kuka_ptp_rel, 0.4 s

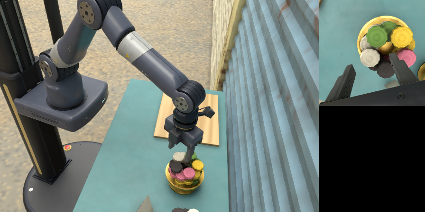R joints 14 47 65 1 68 -80, 592 -131 138, 0 1 -100, 91 -41 -1, 61. Torso joints 490. Base. Camera 699 -669 792, -25 71 -65, 93 37 5

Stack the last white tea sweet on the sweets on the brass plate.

PTP_REL {A1 2.27, A2 -0.98, A3 -10.48, A4 -0.05, A5 11.47, A6 -2.16}
GRIP(90.3)
